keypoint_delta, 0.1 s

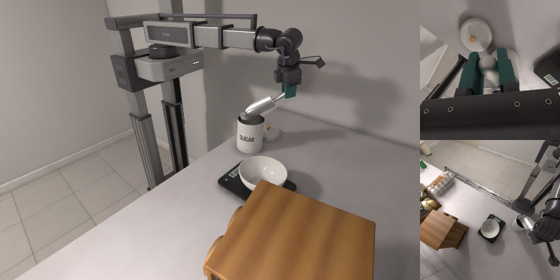R 278 308 771, 19 97 16, 9 14 -99, 22. Base. Camera 550, -2 55 84, 100 4 0

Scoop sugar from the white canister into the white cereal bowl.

R530501489473506482472501525 B500500500
